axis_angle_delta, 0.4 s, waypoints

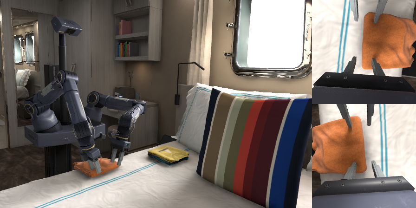R 568 -98 41, -2 31 -95, 100 6 0, 46. L 557 31 41, 2 -31 -95, -100 -6 0, 46. Base. Camera 1556 -658 548, -71 69 -15, 70 72 3

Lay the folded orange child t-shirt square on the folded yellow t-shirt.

right position: -0.1 0.1 -2.6; rotation: -0.64 0.44 -0.63 0.1
left position: 0.0 -0.3 -2.6; rotation: -0.93 0.28 0.25 0.3
base: 0.0 0.0 0.0
